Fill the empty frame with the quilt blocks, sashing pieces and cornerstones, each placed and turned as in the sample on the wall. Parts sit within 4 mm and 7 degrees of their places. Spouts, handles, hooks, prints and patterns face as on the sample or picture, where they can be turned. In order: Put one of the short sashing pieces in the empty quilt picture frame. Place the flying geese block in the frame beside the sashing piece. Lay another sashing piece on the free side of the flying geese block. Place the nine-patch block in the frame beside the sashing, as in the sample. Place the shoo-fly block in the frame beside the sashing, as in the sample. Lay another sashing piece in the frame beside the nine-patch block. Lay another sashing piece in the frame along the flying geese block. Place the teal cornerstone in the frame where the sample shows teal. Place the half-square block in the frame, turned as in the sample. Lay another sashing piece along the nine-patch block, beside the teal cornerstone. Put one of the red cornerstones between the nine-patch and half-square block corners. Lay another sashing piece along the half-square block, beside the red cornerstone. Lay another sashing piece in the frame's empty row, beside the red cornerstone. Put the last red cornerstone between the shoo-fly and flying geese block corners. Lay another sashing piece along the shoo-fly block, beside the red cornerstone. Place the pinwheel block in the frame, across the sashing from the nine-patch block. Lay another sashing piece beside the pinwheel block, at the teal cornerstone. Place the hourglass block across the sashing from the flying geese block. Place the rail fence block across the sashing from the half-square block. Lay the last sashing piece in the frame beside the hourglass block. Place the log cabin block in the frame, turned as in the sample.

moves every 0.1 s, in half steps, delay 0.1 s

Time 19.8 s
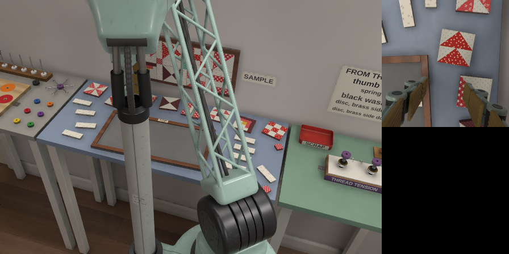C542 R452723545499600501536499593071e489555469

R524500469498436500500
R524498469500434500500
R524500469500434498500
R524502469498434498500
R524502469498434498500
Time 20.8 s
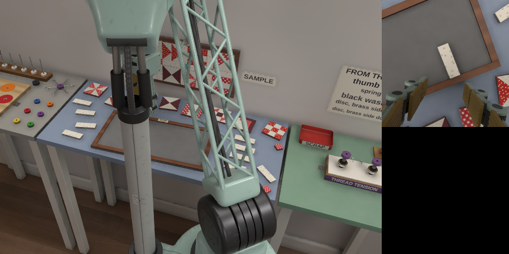C542 R465723529500600500424500565071e496547461

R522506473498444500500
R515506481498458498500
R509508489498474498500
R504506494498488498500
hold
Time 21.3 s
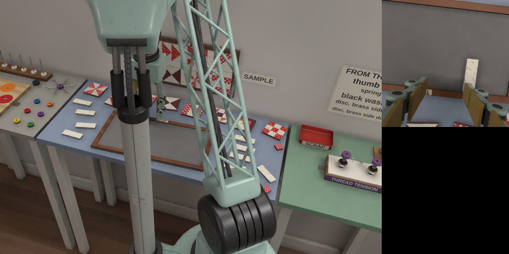C542 R470725523500600500404500526071e498545458

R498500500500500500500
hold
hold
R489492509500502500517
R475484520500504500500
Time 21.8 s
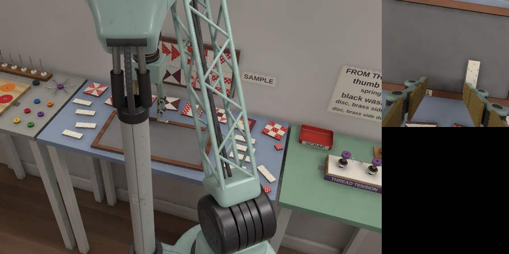C542 R470725522500600500403500525071e498545459

R451486539500508500500
R430492554500512500500
R420498563500512500500
R418500565500512500500
R420506567502512502500
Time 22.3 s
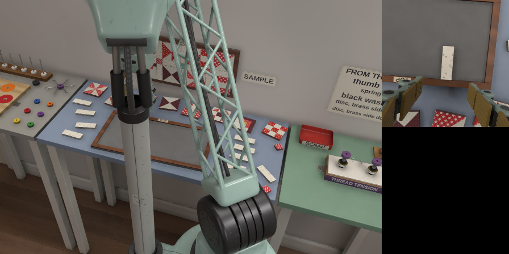C542 R456722533501600500405501532088e491550463

R420510565502512502500
R424512561502512502500
R430516556504512502500
R449520541504508504500
R468520526504504504500
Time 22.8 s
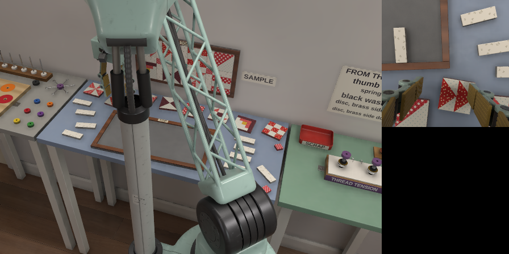C542 R436725549502600498410502543088e478562473

R487514513
hold
hold
hold
R500520500
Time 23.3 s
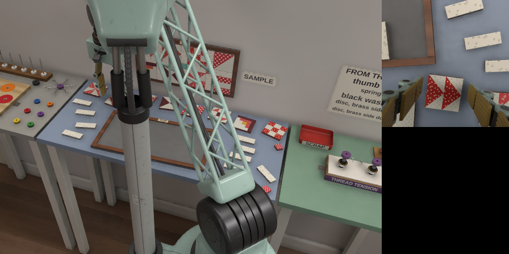C542 R432728553500600500410500544088e476566476

R502538498
R502540498
R500522498
R500508500
R500504500500500500483
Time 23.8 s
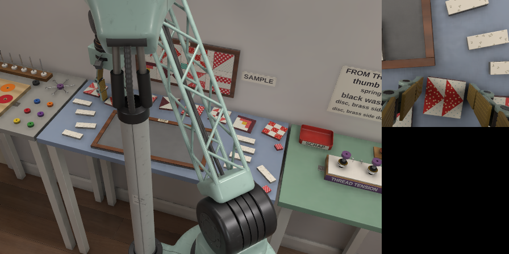C542 R432734552500600500410500544088e475568478

R500500500
hold
hold
R500498500
R500488500
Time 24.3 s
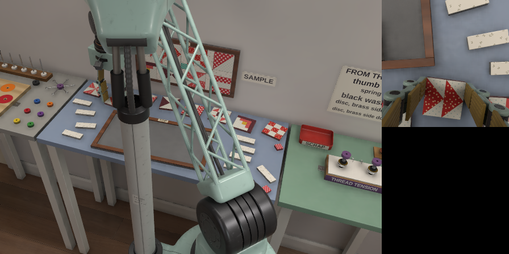C542 R432735553500600500410500544075e475569478

R500476500500502500495
R504472496500510500500
R510476493500520500500
R519480485500540500500
R527482480500558500500
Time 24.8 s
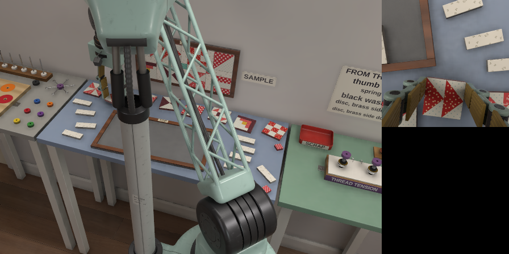C542 R433730552500600500414500551075e476566476

R532484476498568500500
R532484476498568500500
R532488474498568498500
R530490474498568498500
R530490476498568498500
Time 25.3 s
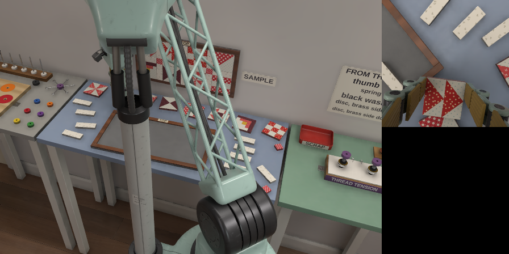C542 R441726546499600500457499590075e482559471

R532490474498568498500
R532492476498568500500
R532492476498568500500
R532496476498568500500
R532498474498568498500
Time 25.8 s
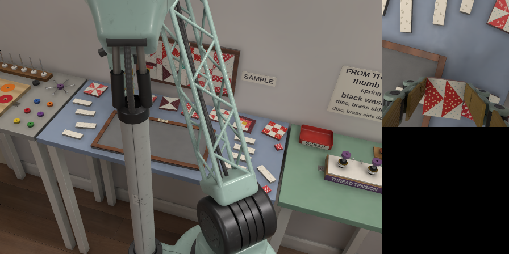C542 R449723539499600500519500598075e487553466

R532496474498568498500
R530498476498568498500
R532500476498568498500
R532500476500568498500
R532502474500568500500
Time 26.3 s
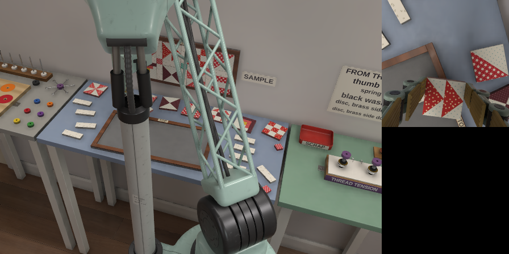C542 R457723533500600500574500568075e491549462

R530502476500568500500
R532504476498568500500
R532504476498568498500
R529506478498566498500
R527506478498560500500
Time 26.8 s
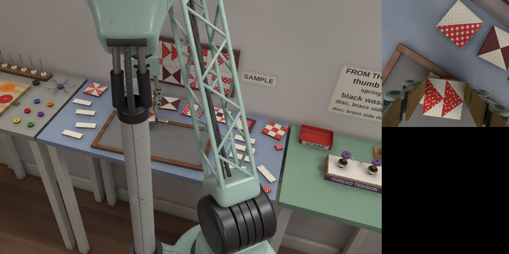C542 R466724526500600501599500510075e496546459

R519508483498544500500
R513508489500526500500
R504506496500512498500
hold
hold
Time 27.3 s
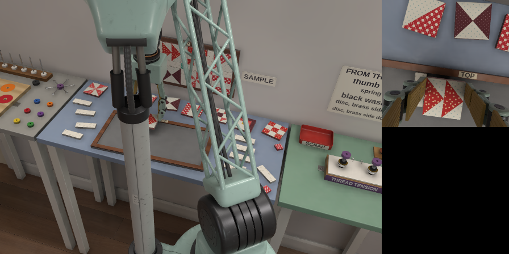C542 R470725522500600500597500475075e498545459

hold
R500516500
R500530500
R498530500
R496516500
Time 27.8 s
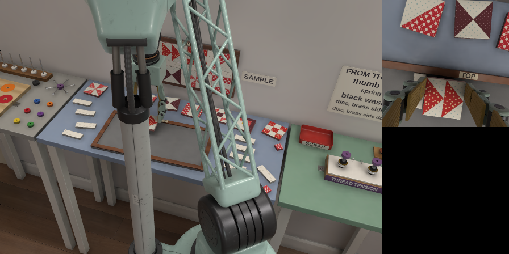C542 R470729522500600500597500475075e497547461

R496510500
R496508500500500500510
R498504500500500500507
hold
hold
